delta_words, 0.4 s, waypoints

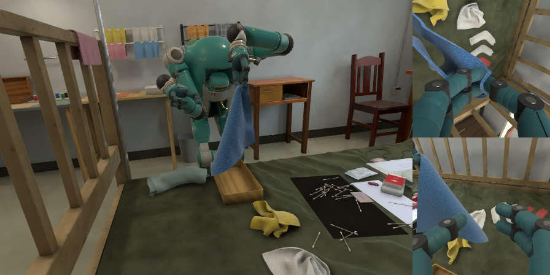R -66 149 842, 52 26 -81, -85 1 -53, 35, tips 0 -27 145, 12 25 147, -12 26 146. L 120 95 800, 1 75 -66, 23 -64 -73, 0, tips 0 8 146, 12 -2 146, -12 -2 147. Base. Camera 597, -2 32 95, 100 6 0

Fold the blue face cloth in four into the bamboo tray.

R right 12 down 50 away 22 tipnear 5 ccw 9 tipright 4 close 1t500500500i500500500m500500500 L right 5 down 12 near 2 tipaway 1 tipright 1t500470480i500521487m500526485
